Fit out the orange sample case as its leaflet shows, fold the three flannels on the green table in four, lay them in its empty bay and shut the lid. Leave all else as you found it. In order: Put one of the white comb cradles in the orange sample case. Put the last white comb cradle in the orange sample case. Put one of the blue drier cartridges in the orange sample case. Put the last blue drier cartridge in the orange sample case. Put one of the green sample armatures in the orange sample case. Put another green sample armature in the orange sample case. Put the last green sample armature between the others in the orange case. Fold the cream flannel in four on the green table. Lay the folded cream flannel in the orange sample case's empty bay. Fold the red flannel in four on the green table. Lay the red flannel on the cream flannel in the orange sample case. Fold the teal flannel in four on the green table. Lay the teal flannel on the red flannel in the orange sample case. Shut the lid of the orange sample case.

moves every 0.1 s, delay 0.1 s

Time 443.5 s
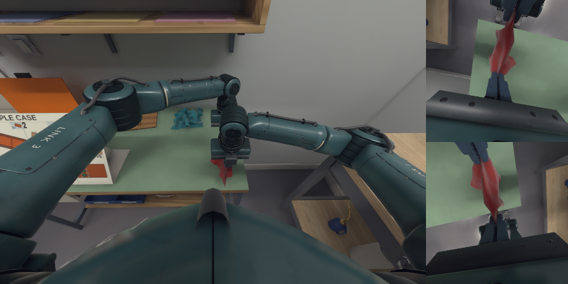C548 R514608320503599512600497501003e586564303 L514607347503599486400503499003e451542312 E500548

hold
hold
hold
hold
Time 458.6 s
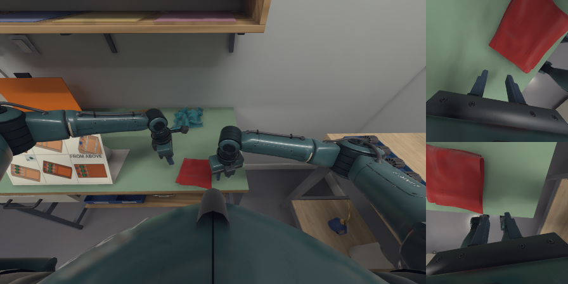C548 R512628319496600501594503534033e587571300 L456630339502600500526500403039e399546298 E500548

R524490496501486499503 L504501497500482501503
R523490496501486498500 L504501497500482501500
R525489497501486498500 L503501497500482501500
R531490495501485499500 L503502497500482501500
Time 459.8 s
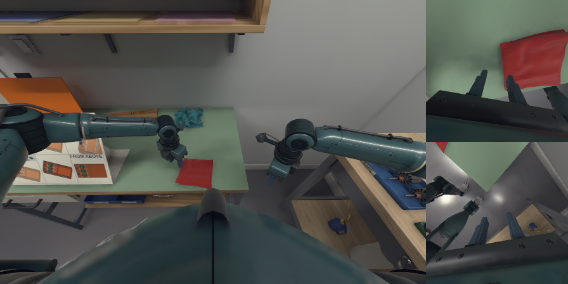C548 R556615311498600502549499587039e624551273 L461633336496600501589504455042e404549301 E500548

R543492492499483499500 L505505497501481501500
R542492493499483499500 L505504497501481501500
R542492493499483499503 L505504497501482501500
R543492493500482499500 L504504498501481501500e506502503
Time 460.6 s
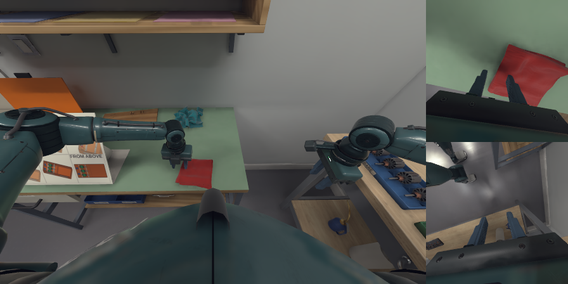C548 R587609306499600501508499600042e634542248 L464636334493600500600507500042e407552303 E500548

hold
L502504499500503496500
L503508499500506493500
L503510498500507492500
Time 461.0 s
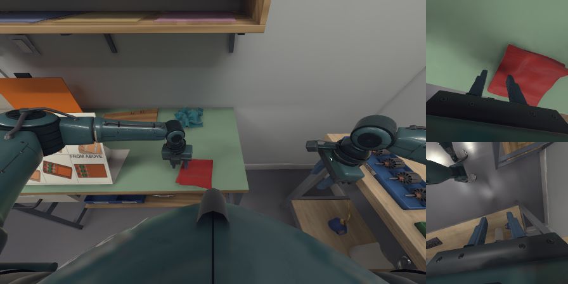C548 R587609306500600501508499600042e634542248 L465637334495600500600505499042e407552302 E500548

L503509499501507493500
L502509499500505495500
L501508499500503497500
L501507499500502497500
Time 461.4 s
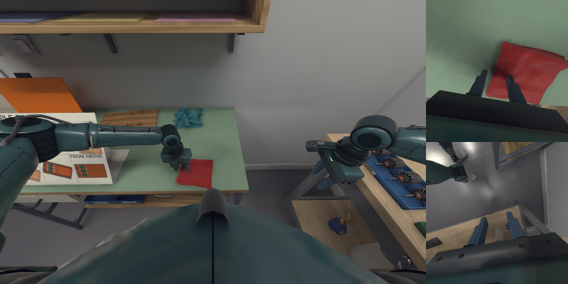C548 R587609306500600501508499600042e635542248 L466641333504600500599496490042e404555300 E500548

L500507499500503498500
L500504500
hold
hold
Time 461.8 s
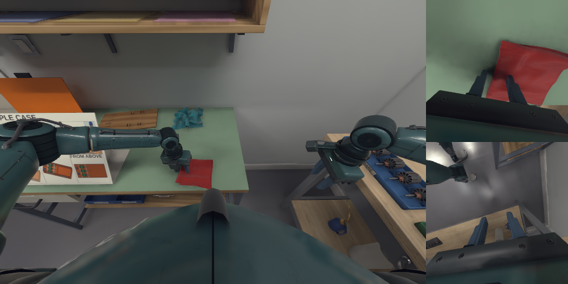C548 R587609306500600501508499600042e635542248 L466643333507600500599493486042e404557299 E500548

hold
L501500500500500500497
L501500500501500500490
L501500500
L501500500500499500492
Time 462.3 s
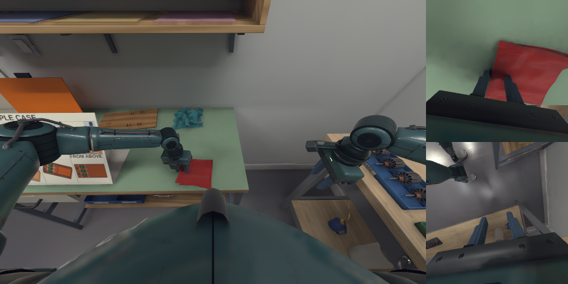C548 R587609306500600501508499600042e635542248 L467643333507600501599493486032e404556299 E500548

hold
L502501500500500500494
hold
L501501500500500500492
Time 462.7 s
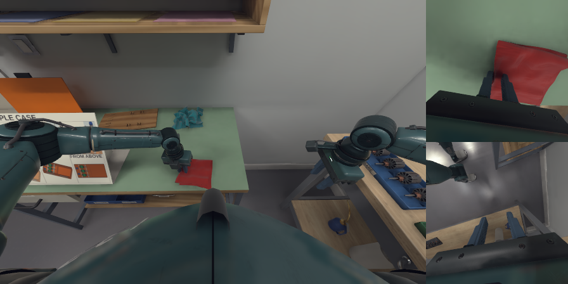C548 R587609306500600501508499600042e635542248 L467643333507600501599493487020e404557299 E500548

L501500500
L502501499
hold
hold
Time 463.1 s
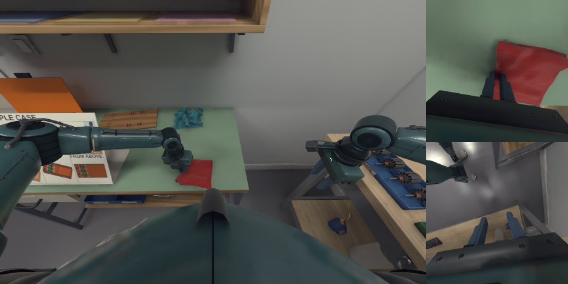C548 R587609306500600501508499600042e635542248 L468643333507600501599493487013e405557300 E500548

hold
L502501500
L503501499
L504501499499500500500
hold
L502501499
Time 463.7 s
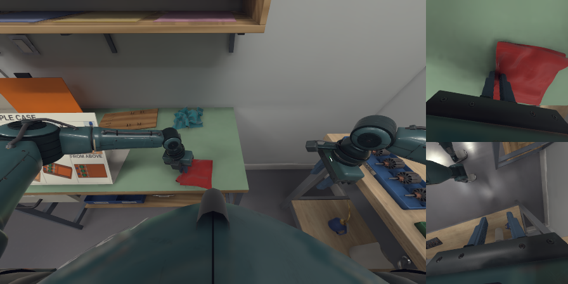C548 R587609306500600501508499600042e635542248 L468643333507600500599493487012e405557300 E500548

hold
L502501500500501500497
hold
hold
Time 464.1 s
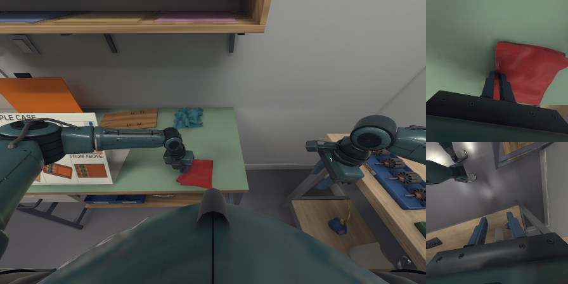C548 R587609306500600501508499600042e635542248 L469643333507600500599493486010e406557300 E500548

L501501499
L501501499500500500497
L502501499
hold
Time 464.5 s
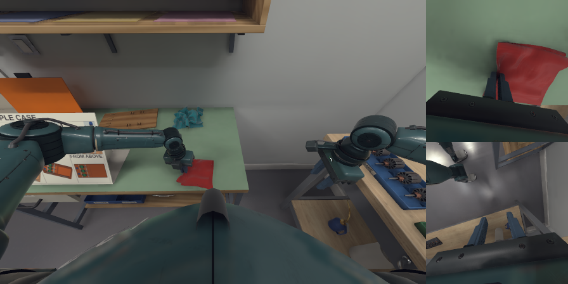C548 R587609306500600501508499600042e635542248 L469643333506600500599494486006e406557300 E500548

hold
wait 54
L501498500500499499500
L502495500
L502492501500498499495
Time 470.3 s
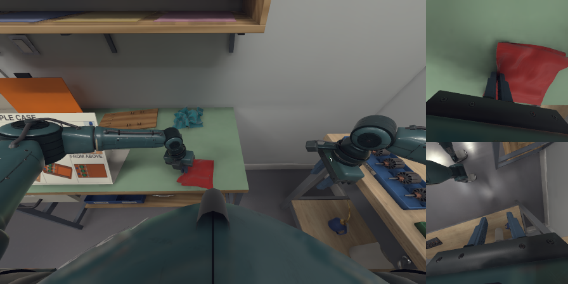C548 R587609306500600501508499600042e635542248 L469643332507600500599493487005e406557300 E500548

L501491501
L502489500500498499500
L504488500e498491501
L505487500500498498500
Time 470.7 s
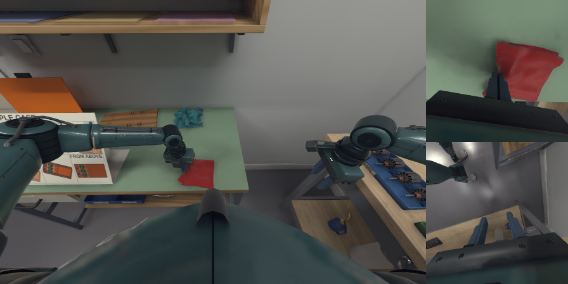C548 R587609306500600501508499600042e635542248 L470639332508600500599492489002e405555300 E500548

L505486500
L505486500499499498500
L505487500499499498500
L503492500
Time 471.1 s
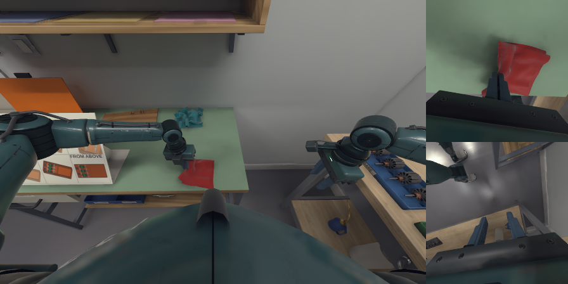C548 R587609306500600501508499600042e635542248 L472633332511599500599489491002e404552301 E500548

hold
hold
hold
L500501500
L498505500501500501500
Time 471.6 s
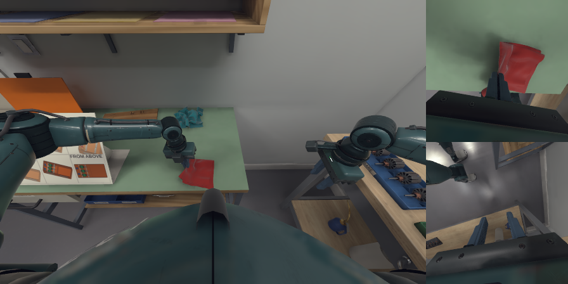C548 R587609306500600501508499600042e635542248 L473632332511599499599489492002e404552301 E500548

L495509500501501502500
L494511500
L494511501500501502500
L494511501501502502500
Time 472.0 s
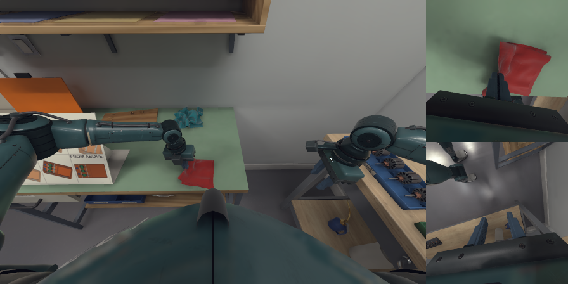C548 R587609306500600501508499600042e635542248 L471635332509600500599491491002e404553300 E500548

L495511500501502502500
L495510500
L495509500500501500500
L495509500
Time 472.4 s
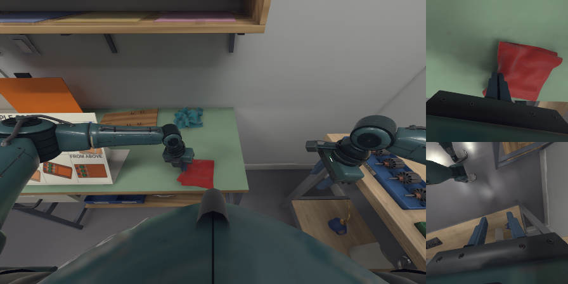C548 R587609306500600501508499600042e635542248 L469640333507600501599493489002e405555300 E500548

L496508500500501500510
L498505500500501500507
L499503500
hold
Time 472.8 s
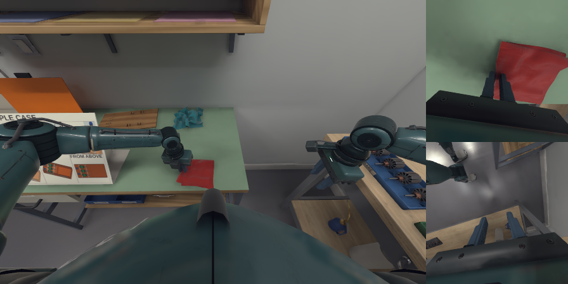C548 R587609306500600501508499600042e635542248 L468642333507600501599493487008e404556299 E500548

L500500500
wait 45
L500500500500500500508
hold
hold
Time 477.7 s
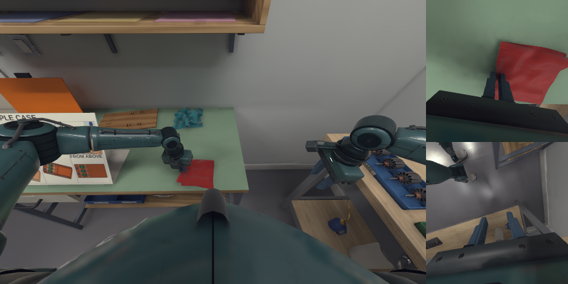C548 R587609306500600501508499600042e635542248 L468642333507600501599493487016e404556299 E500548

hold
L500500500500500500506
hold
L500500500500500500507
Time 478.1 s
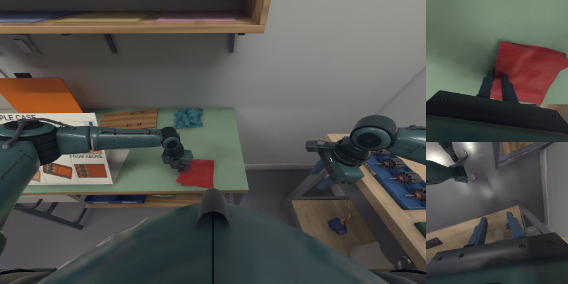C548 R587609306500600501508499600042e635542248 L468642333507600501599493487022e404556299 E500548

hold
L500500500500500500506
hold
L499501500500500500506
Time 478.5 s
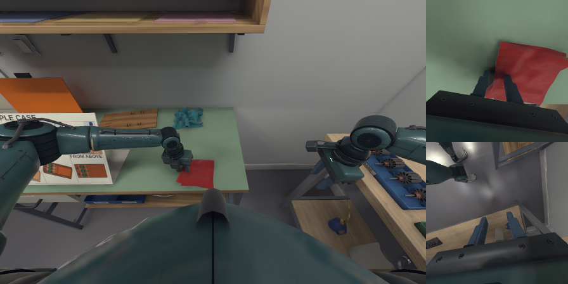C548 R587609306500600501508499600042e635542248 L468642333507600501599493487036e404556299 E500548

hold
hold
hold
L502500500500500501500
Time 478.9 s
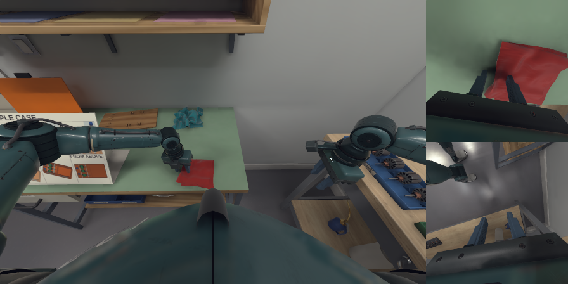C548 R587609306500600501508499600042e635542248 L467643333507600501599493487042e404557299 E500548

L503500499499501501500
L503501499
L500502500
L500503500
